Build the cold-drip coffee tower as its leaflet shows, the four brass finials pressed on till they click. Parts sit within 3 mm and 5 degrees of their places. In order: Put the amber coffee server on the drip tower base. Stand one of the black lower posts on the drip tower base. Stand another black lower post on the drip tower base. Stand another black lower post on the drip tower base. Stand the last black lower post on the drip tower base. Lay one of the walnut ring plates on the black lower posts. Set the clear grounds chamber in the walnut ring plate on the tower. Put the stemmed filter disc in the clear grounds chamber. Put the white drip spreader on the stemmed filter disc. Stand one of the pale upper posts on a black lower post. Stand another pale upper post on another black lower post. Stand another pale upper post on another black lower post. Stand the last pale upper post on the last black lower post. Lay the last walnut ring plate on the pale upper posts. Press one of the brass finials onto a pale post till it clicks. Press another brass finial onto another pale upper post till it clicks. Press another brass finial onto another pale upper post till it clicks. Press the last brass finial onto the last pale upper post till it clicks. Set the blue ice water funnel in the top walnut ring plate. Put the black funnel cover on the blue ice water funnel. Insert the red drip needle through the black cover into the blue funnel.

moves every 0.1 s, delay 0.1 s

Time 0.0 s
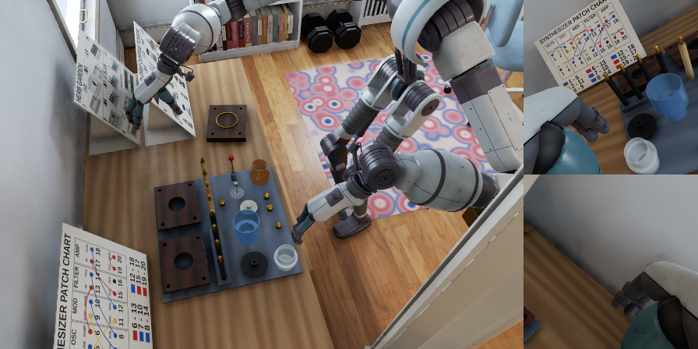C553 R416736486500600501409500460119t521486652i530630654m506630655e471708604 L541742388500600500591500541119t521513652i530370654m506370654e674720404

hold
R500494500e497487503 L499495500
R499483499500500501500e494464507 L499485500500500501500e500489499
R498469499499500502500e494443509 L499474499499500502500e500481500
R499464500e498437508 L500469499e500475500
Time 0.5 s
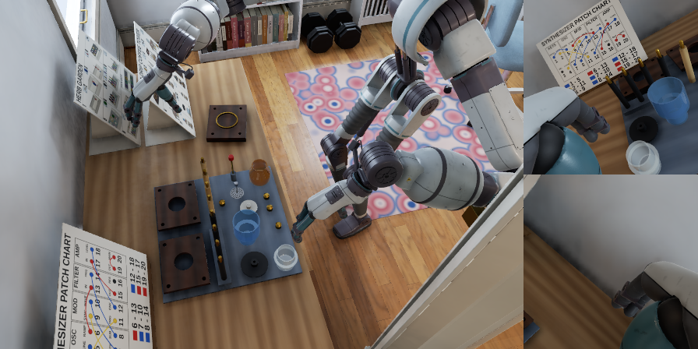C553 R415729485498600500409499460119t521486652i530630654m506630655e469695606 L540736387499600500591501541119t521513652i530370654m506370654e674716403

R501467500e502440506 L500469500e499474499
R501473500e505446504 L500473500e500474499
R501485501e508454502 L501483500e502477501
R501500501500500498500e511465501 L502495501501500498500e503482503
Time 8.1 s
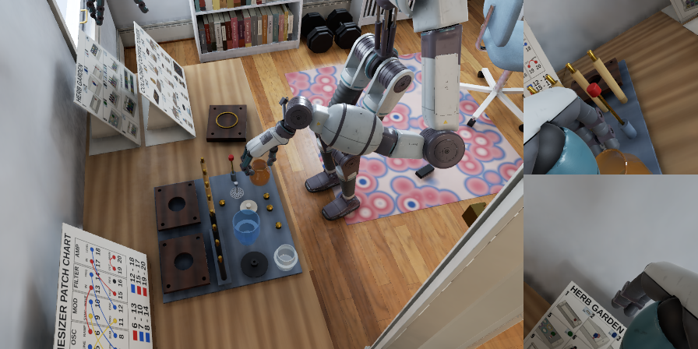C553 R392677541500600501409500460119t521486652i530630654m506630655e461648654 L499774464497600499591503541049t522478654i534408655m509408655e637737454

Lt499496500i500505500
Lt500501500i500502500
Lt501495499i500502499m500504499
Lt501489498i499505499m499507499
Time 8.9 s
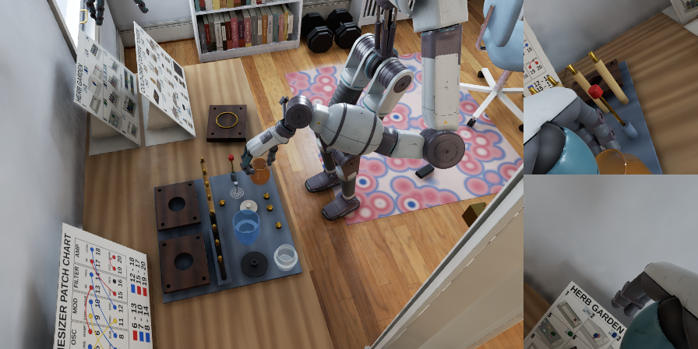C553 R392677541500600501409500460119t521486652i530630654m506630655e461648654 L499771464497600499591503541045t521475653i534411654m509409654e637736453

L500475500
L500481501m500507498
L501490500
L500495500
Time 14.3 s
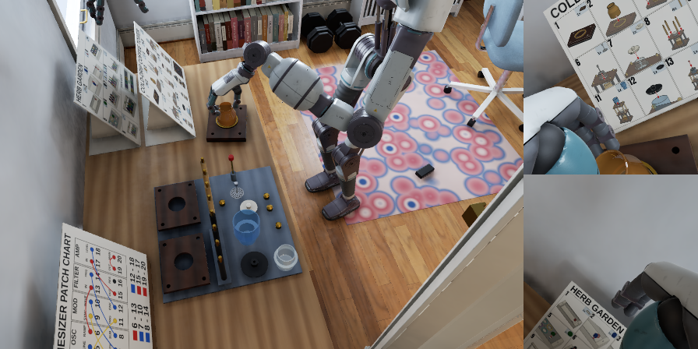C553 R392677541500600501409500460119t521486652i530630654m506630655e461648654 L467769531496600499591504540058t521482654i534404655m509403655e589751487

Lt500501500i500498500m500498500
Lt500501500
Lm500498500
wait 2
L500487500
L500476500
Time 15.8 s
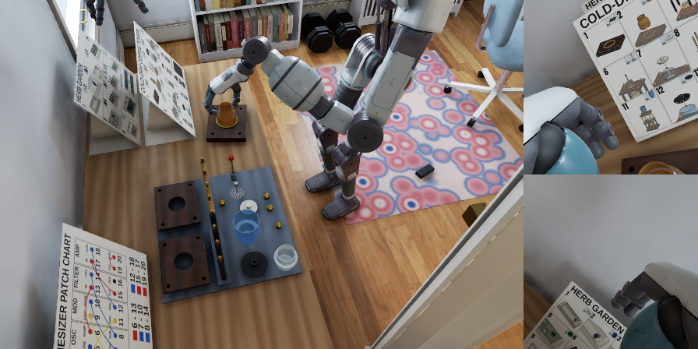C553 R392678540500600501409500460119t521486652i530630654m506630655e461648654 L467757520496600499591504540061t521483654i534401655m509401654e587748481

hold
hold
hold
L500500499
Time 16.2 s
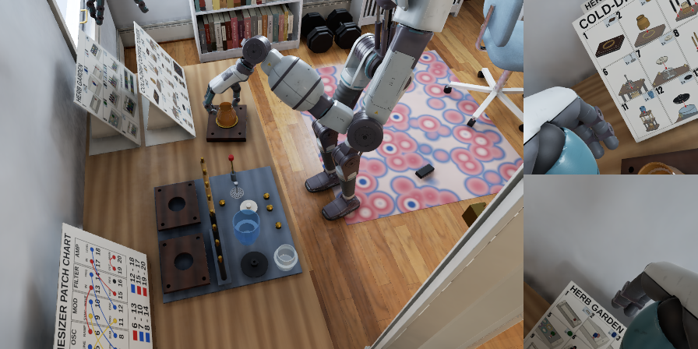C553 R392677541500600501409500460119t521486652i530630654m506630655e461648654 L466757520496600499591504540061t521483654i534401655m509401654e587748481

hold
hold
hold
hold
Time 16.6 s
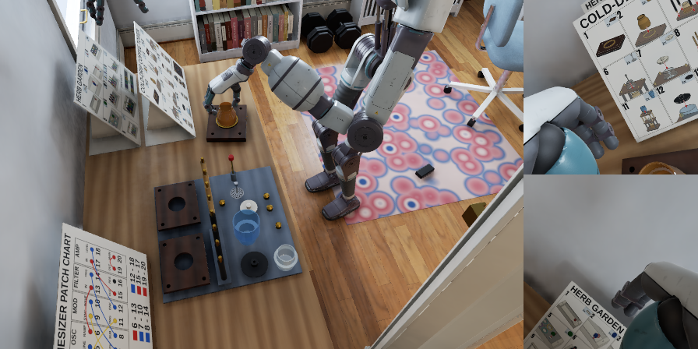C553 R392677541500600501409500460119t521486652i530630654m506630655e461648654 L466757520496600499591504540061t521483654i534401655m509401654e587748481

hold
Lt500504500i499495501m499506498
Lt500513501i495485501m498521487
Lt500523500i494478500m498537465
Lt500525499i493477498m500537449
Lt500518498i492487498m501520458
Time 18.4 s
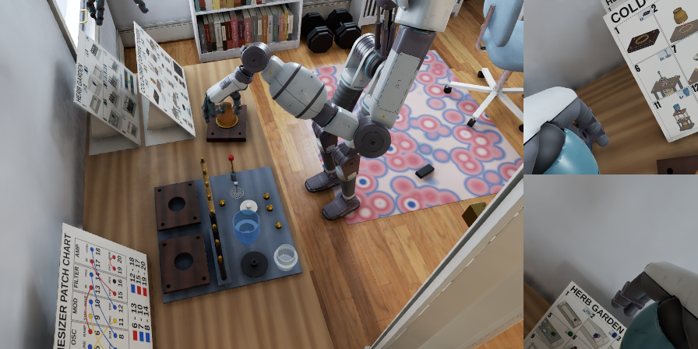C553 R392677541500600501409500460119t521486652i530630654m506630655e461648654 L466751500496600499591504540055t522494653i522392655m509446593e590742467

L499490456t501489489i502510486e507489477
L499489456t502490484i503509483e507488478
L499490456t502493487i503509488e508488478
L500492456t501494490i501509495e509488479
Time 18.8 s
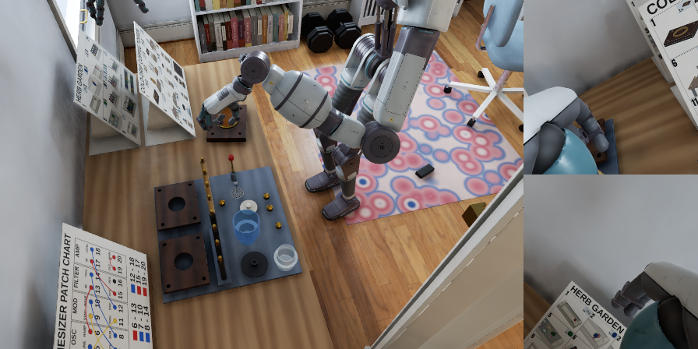C553 R392677541500600501409500460119t521486652i530630654m506630655e461648654 L466746482496600499591504540033t523479640i524407638m509446593e593738458

L500493456t500492495i501509499e509488480
L500493456t500490497i500505500e508488481
L500493456t500498501i500501500e508487481
L500495456t501501499i501502499m500500498
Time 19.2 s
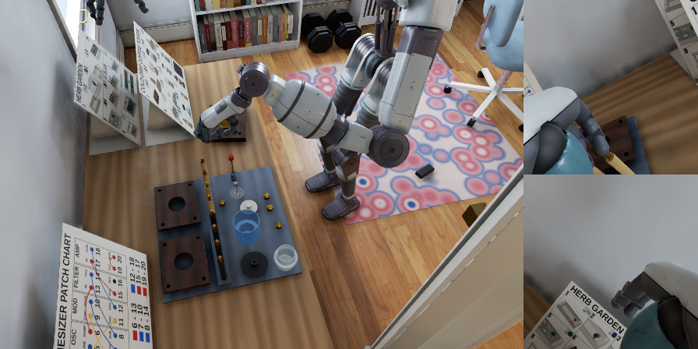C553 R392677541500600501409500460119t521486652i530630654m506630655e461648654 L465744464497600499591503540019t524470633i525416635m509446593e596733450

L499494455t500504500i500502500m500500499
L499496456t500499499m500500501
L500497455t500496500m500500501
L500498456t500495500
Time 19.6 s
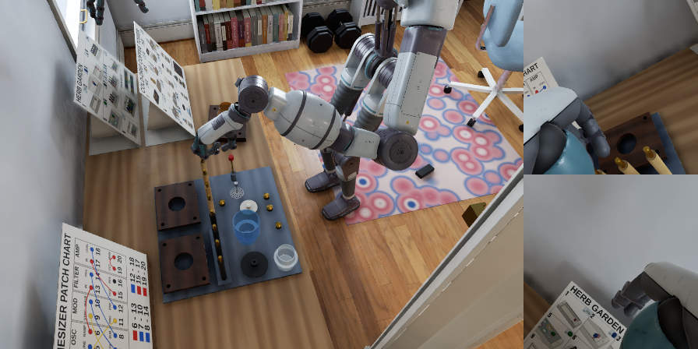C553 R392677541500600501409500460119t521486652i530630654m506630655e461648654 L465742446497600499591503540020t524472633i526417635m509446593e598728444

L500499455t500498500
L499501456t500498499i500503499m500500498
L499504455t500499500i500499500m499500500
L499506456i500501500m500500501
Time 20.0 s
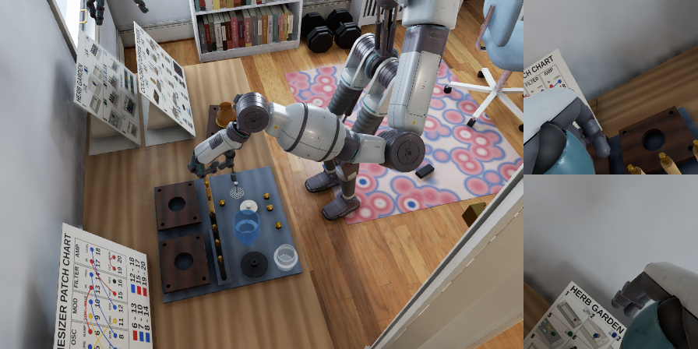C553 R392677541500600501409500460119t521486652i530630654m506630655e461648654 L465742428497600499591503541015t524468633i526419635m509446592e599723439

L500509459t500499500i500499500m500500501
L500510463t500499500
L500512469i500499500
L500513475
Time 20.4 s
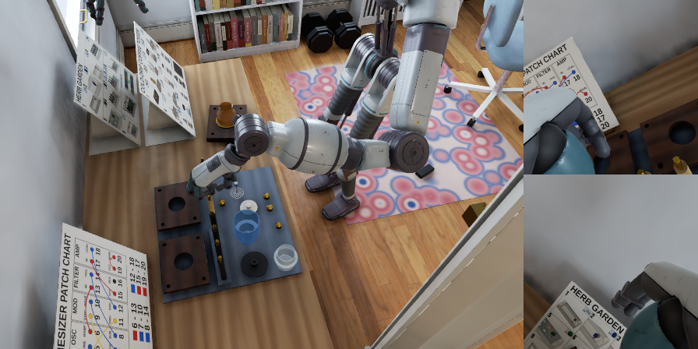C553 R392677541500600501409500460119t521486652i530630654m506630655e461648654 L464746412497600500591503541015t524467633i526418635m508446593e600721436

L500512482
L500509488
L500506495
hold
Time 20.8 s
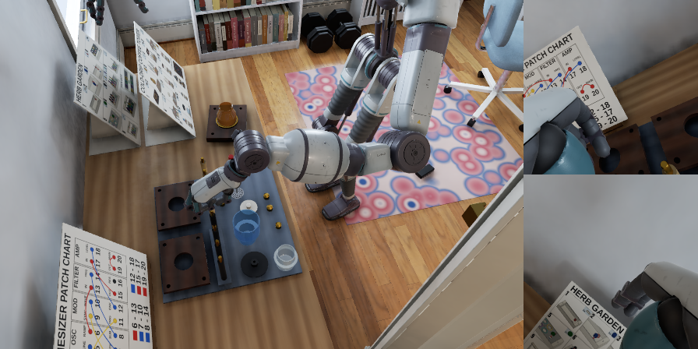C553 R392677541500600501409500460119t521486652i530630654m506630655e461648654 L464750405497600499591503541015t524467633i526417635m508446593e600720436

L500500500499500500500
hold
hold
hold
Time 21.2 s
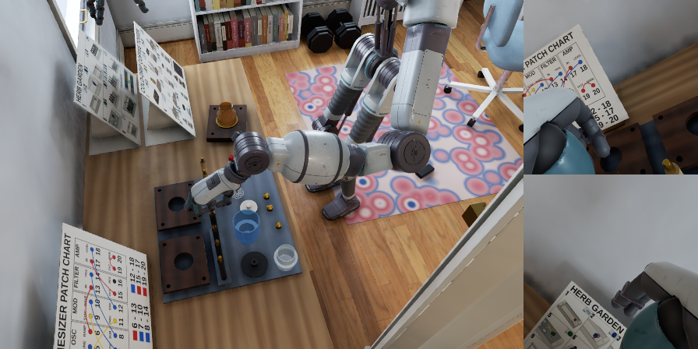C553 R392677541500600501409500460119t521486652i530630654m506630655e461648654 L464750405497600499591504541015t524467633i526417635m508446593e600720436

L500510501
L500519501
L500526501
L500524500
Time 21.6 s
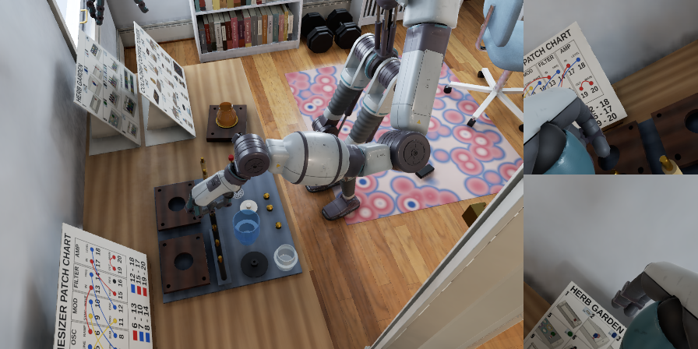C553 R392678541500600501409500460119t521486652i530630654m506630655e461648654 L465755406497600499591503541015t524467633i526417635m508446593e601722437

L500522500
L500519500t500498500i500501500
L500513499t500495500i501505500
L500508500
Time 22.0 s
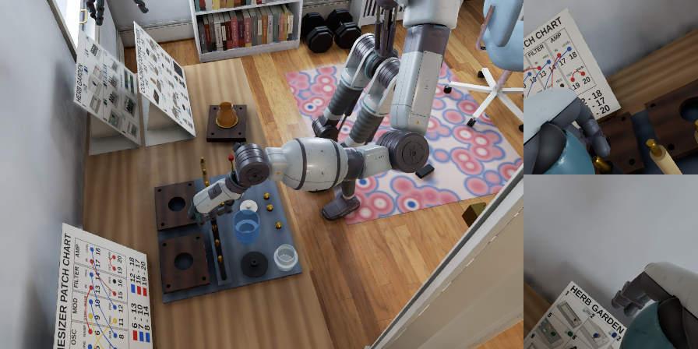C553 R392677541500600501409500460119t521486652i530630654m506630655e461648654 L464764406497600499591503540014t524466633i526418635m508446593e601724439

Li501505500
L500501500i500504500
Lt500499500i500504501
Lt500498500i500504500
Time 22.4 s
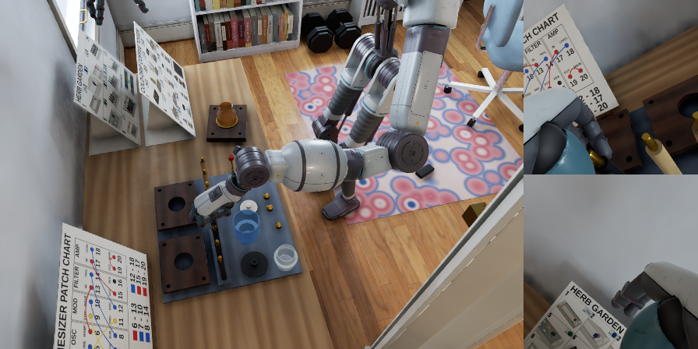C553 R392677541500600501409500460119t521486652i530630654m506630655e461648654 L465765406497600498591504541006t524462633i527424635m508446593e601724440

Lt500497500i501505500
Lt500498498i500503498
L500497500t501492496i502508496m500500496
L500492500t501486493i502513492
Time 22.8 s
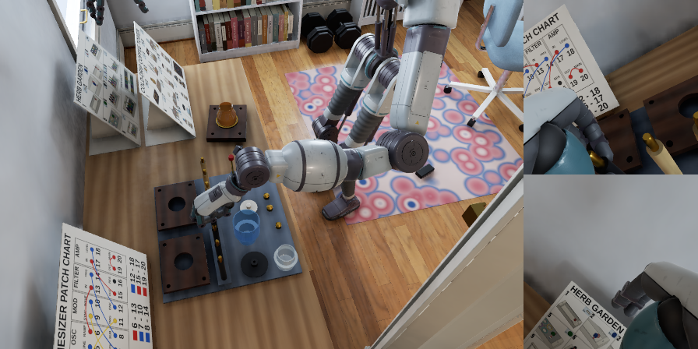C553 R392677541500600501409500460119t521486652i530630654m506630655e461648654 L465765406497600498591504541005t524461633i527427635m508446593e601724440

L500482500t502485493i503514492m500500496
L500475500t502484493i503515492m500500496
L501475500m500500496
L501481501m500500496
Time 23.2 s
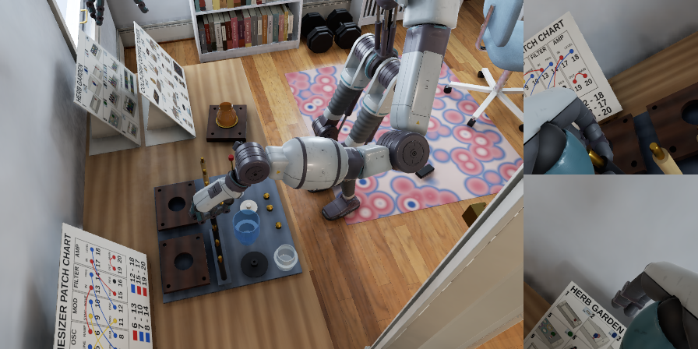C553 R392677541500600501409500460119t521486652i530630654m506630655e461648654 L464757405496600498591504541003t524460632i528427635m509445587e601722438

L500490501m500500496
hold
Lm500500496
hold
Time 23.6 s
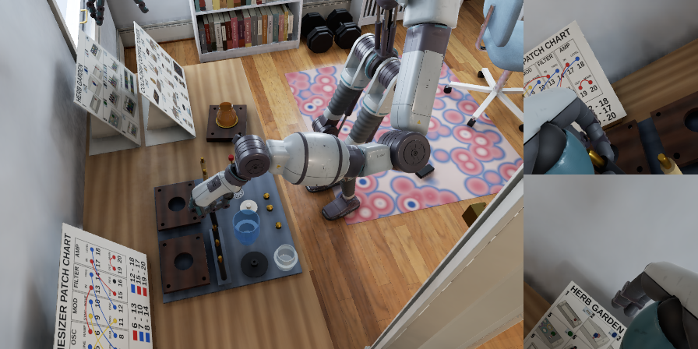C553 R392677541500600501409500460119t521486652i530630654m506630655e461648654 L465754406497600498591504541003t524459633i528427635m509445583e601722437

hold
Lm500499498
hold
hold
hold
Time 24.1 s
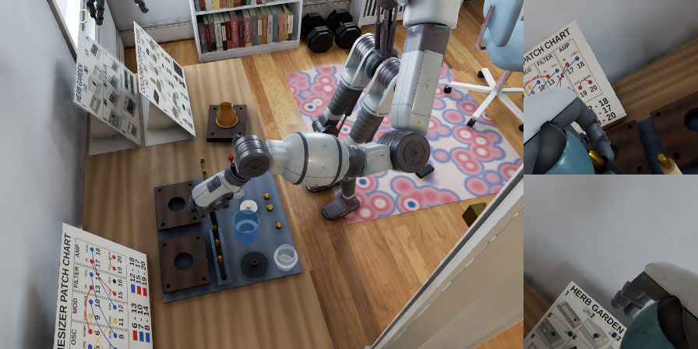C553 R392677541500600501409500460119t521486652i530630654m506630655e461648654 L464754406497600498591504541003t524459633i528427635m509444579e601722437

L500487500
L501472501
L500454500e495484487
L501447503
L500443509
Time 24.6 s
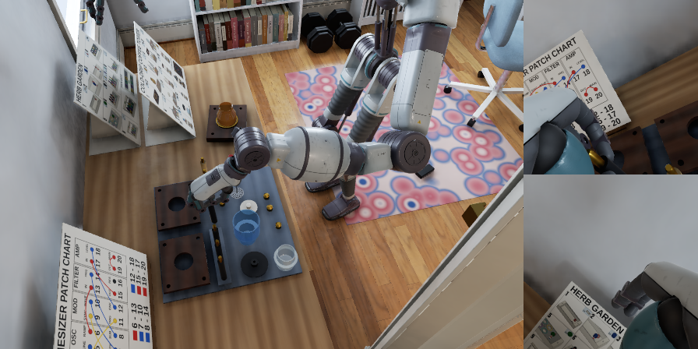C553 R392677541500600501409500460119t521486652i530630654m506630655e461648654 L464741406496600498591504541003t524459633i528427635m509444579e599717433

L499447520
L497455533
L496463544
L495472553t504484493
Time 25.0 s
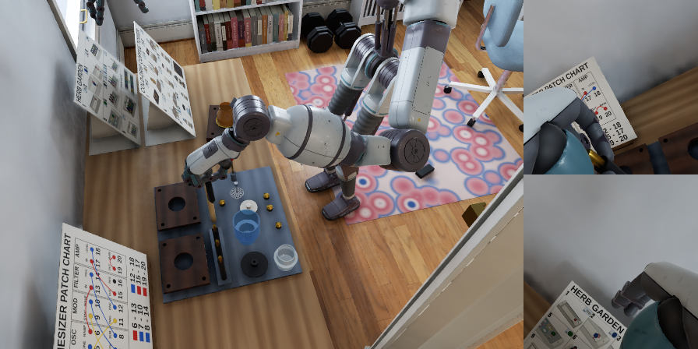C553 R392677541500600501409500460119t521486652i530630654m506630655e461648654 L464721415496600498591504541003t524459633i528427635m509444579e594713431

L495480557
L494486559500500500500
L494490559
L495494559
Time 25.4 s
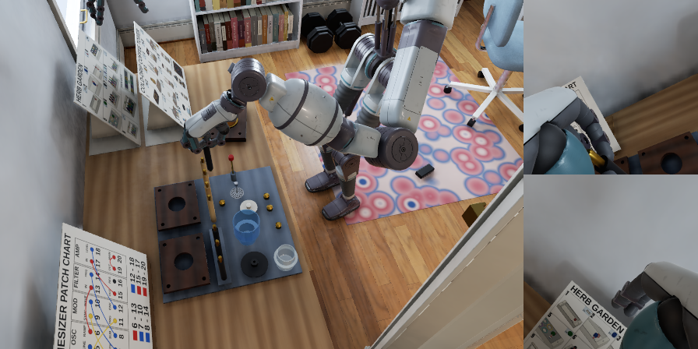C553 R392677541500600501409501460119t521486652i530630654m506630655e461648654 L462713437496600498591505541003t525459633i528427635m509444579e587716436

L495497560
L494500560499500500500
L494502560
L495504560
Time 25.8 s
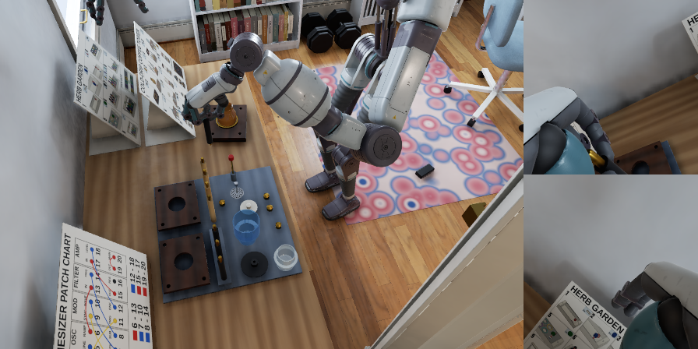C553 R392677541500600501409500460119t521486652i530630654m506630655e461648654 L460712461495600497591506541003t525459633i528427635m509444579e578721444

L495506559
L494508558
L494510558e479510525
L495512559
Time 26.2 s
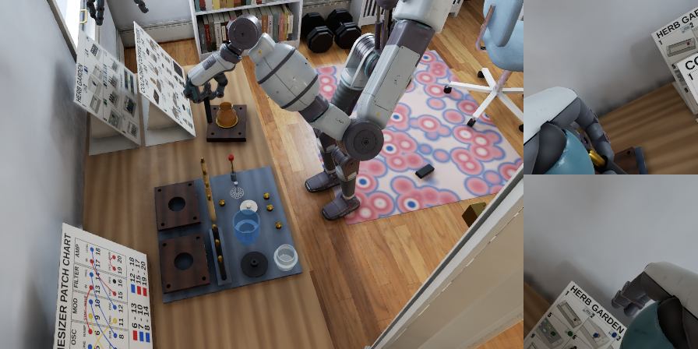C553 R392677541500600501409500460119t521486652i530630654m506630655e461648654 L458715485495600497591506541003t525459633i528427635m509444579e569725455

L495514558
L495517557500501500500
L495519556
L495522555499500501500
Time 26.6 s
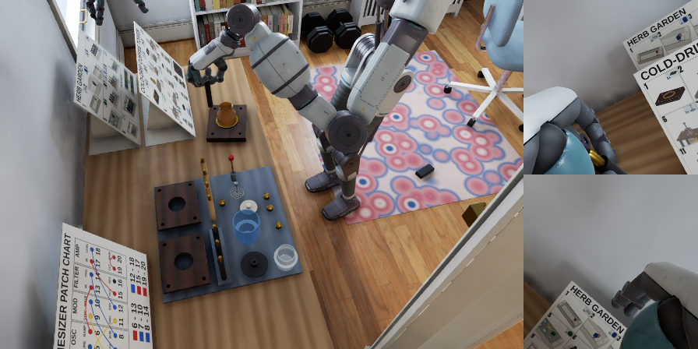C553 R392677541500600501409500460119t521486652i530630654m506630655e461648654 L456721508495600497591506540003t525459633i528427635m509444579e563730467

L495524554e489511531
L495527553e492511529
L495531550e495511529
L496537546e500513529
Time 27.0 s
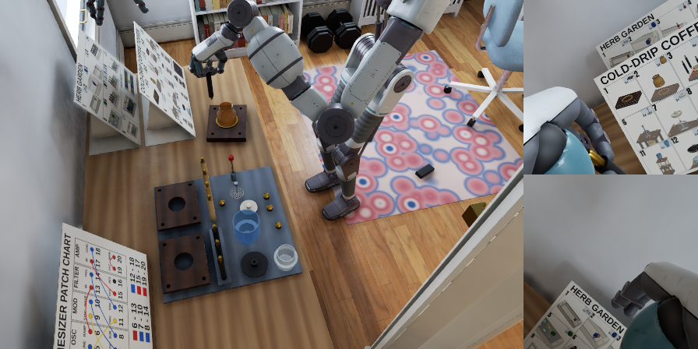C553 R392677541500600501409500460119t521486652i530630654m506630655e461648654 L455730530495600496591507540003t525459633i528427635m509444579e559734480

L497540541e504514526
L498541531e508513519
L498538521
L498530509
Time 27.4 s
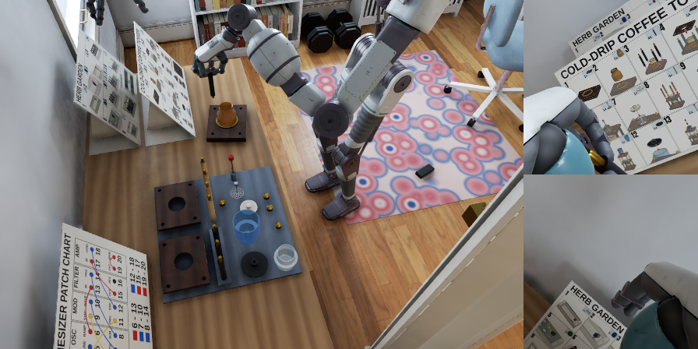C553 R392678541500600501409500460119t521486652i530630654m506630655e461648654 L454747545495600495591507540003t525459633i528427635m509444579e561739488

L500522504
L500511501
hold
L500500500
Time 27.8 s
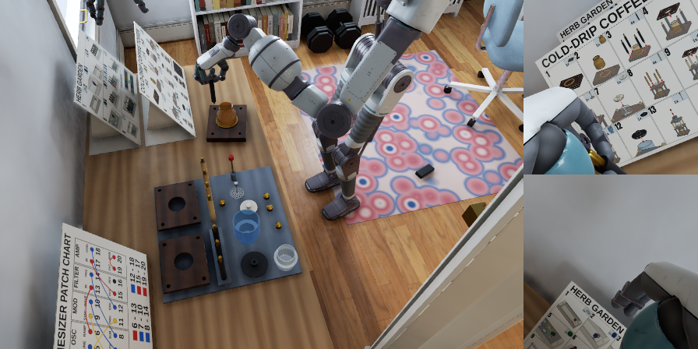C553 R392677541500600501409500460119t521486652i530630654m506630655e461648654 L453754547495600496591507540003t525459633i528427635m509444579e563741489

hold
hold
L500508499499500500500
L501515499
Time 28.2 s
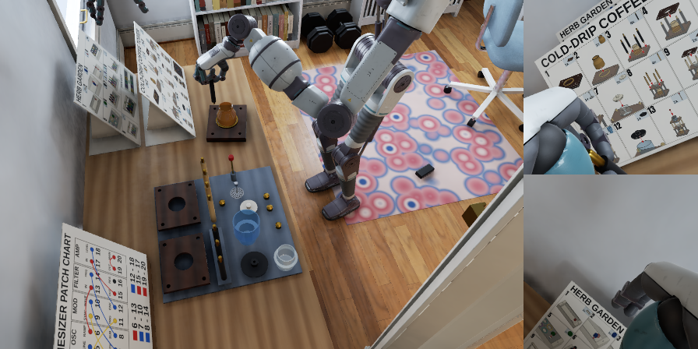C553 R392677541500600501409500460119t521486652i530630654m506630655e461648654 L453754547494600496591507540003t525459633i528427635m509444579e564741489

L501517499
L500511500
L500508500
L500508500e501500498
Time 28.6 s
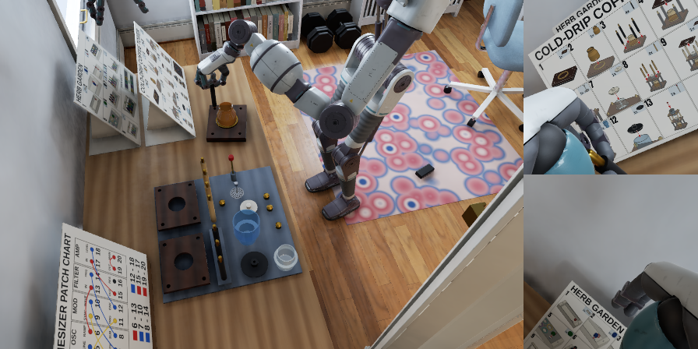C553 R392677541500600501409500460119t521486652i530630654m506630655e461648654 L454760547495600495591507540003t525459633i528427635m509444579e566742489

L500506500
hold
L500501500
hold
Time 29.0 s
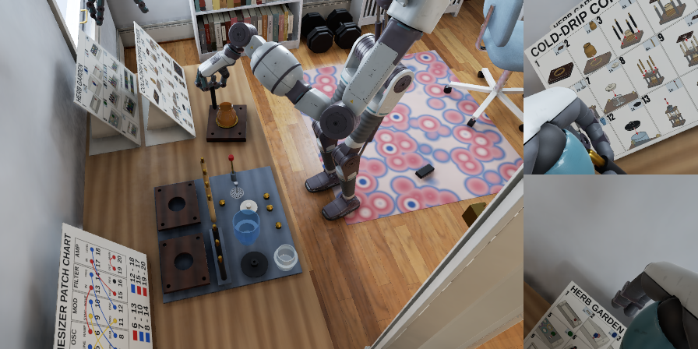C553 R392677541500600501409500460119t521486652i530630654m506630655e461648654 L454762547494600495591507540003t525459633i528427635m509444579e566742489

Lt504484493
hold
hold
L500502500
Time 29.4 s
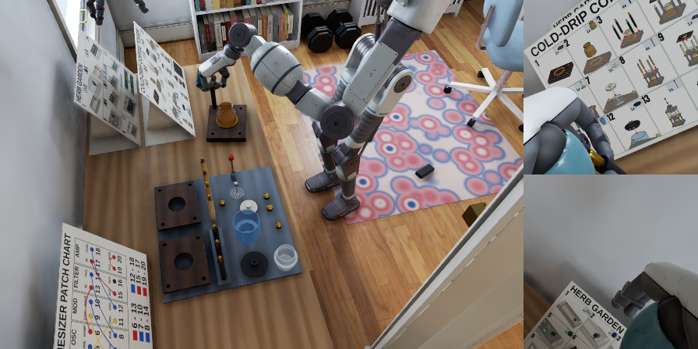C553 R392677541500600501409500460119t521486652i530630654m506630655e461648654 L454762547494600495591507540003t526459633i528427635m509444579e566743489

L500505500t503488495i501512494
Lt501496498i500504498
Lt500501500i501500500
Li501499500
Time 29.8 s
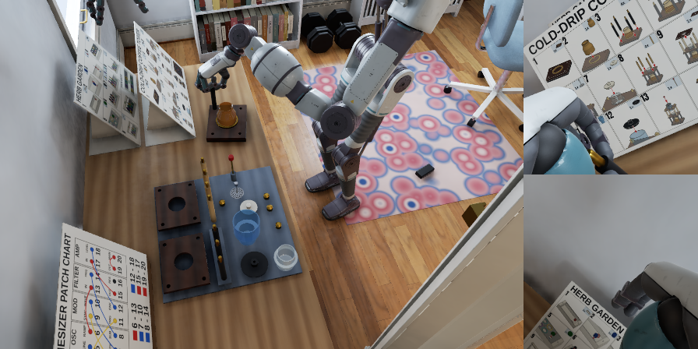C553 R392677541500600501409500460119t521486652i530630654m506630655e461649654 L454763547495600495591507540004t526460633i528427635m509444579e567743489

Lt500501500i500499500
L500500500
Lt500503500i500497500
Lt500507501i499492499m500501504
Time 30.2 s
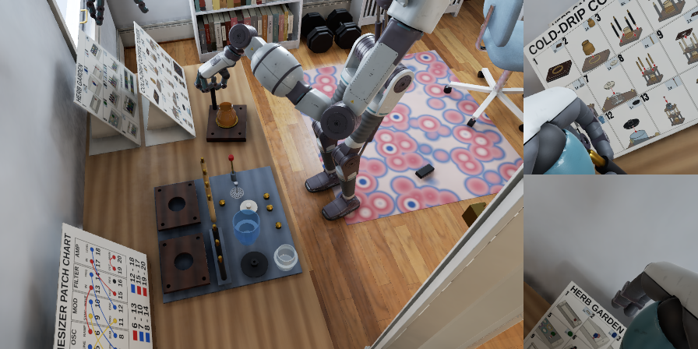C553 R392677541500600501409500460119t521486652i530630654m506630655e461648654 L454763547494600495591507540007t526462633i528425636m509444579e567743489

Lt499506500i498492499m500500507
Lt499502500i498496500m500500507
Lm500500508
Lt499498500m500500506
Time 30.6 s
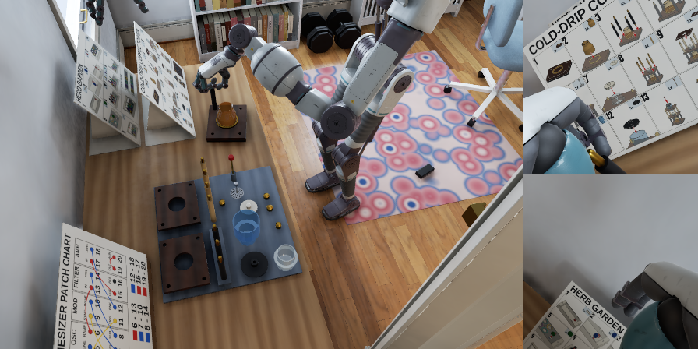C553 R392677541500600501409500460119t521486652i530630654m506630655e461648654 L454763547494600495591507540015t525467633i526418635m509445586e567743489

Lm500501506
L500499500
hold
hold
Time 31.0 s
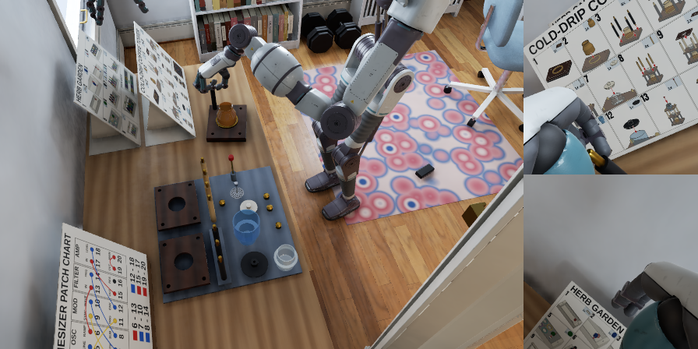C553 R392677541500600501409500460119t521486652i530630654m506630655e461648654 L454763547494600495591507540013t524465633i526418635m509446593e567743489

hold
L500488500
L500474500t500501500i500499500
L500459500e483490499
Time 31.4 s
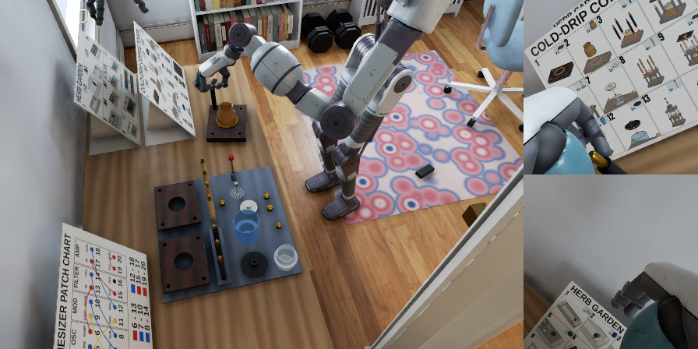C553 R392677541500600501409500460119t521486652i530630654m506630655e461649654 L454758547494600495591507540013t524466633i526418635m509446593e565742489

L501457500e481488499
L500469498
L500485494
L502493477500502499500
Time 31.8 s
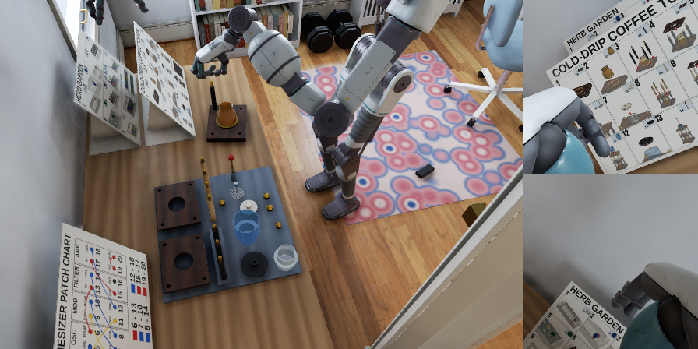C553 R392677541500600501409500460119t521486652i530630654m506630655e461648654 L454746546494600495591507540014t524466633i526417635m509446593e561739488

L504491459500504499500
L506491445500505499500e519492458
L507493442501505499500e522491456
L506494440501505500500e525490456
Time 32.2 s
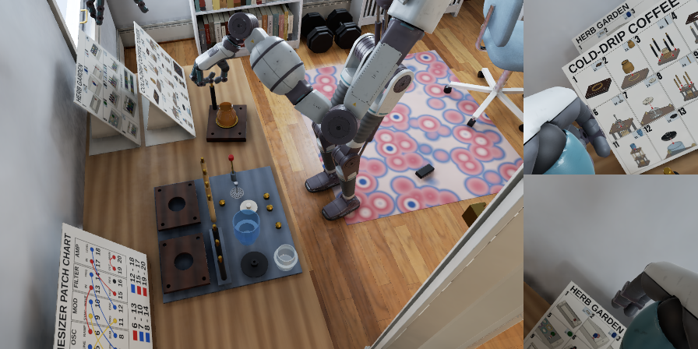C553 R392677541500600501409500460119t521486652i530630654m506630655e461648654 L456743527495600495594506535014t524466633i526417635m509446593e567736474

L505494440501505500500e526489458
L505495441500505500500e527487459
L506496441500505500500e527486461
L506497441501505500500e528485463
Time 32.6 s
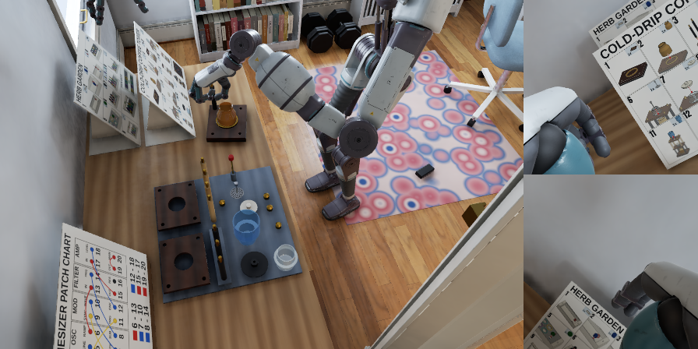C553 R392677541500600501409500460119t521486652i530630654m506630655e461648654 L457741503495600496596506528014t524466633i526417635m509446593e577731457

L506497440501505499500e528484465
L506497440501505500500e527482467
L506498440500505500500e527481469
L506500441500504500500e527481471
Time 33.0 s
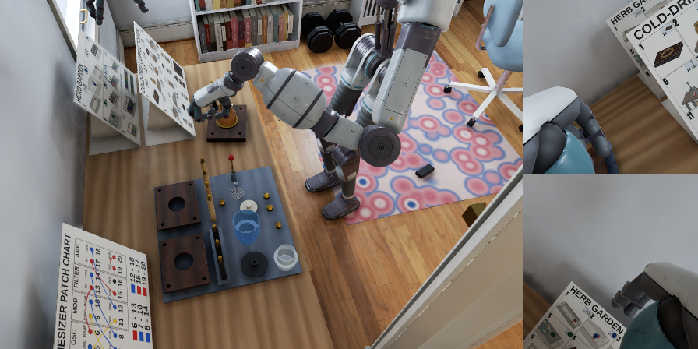C553 R392678541500600501409500460119t521486652i530630654m506630655e461649654 L460740479495600497598505521014t524466633i526417635m509446593e588724443

L505499441501504500500e525480474
L506500440501505500500e524481476
L506501440501505500500e522481477
L506501440501505500500
